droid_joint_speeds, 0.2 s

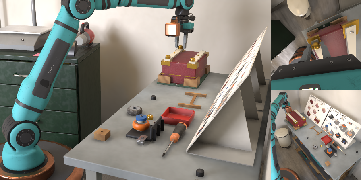R joints -75 23 72 0 85 152, 273 802 935, 0 0 -100, 97 24 0, 32. Camera 1403 -650 1329, -67 67 -33, 70 71 1

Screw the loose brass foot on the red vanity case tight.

[0.00, 0.00, 0.01, 0.00, -0.01, -0.55, 0.71]
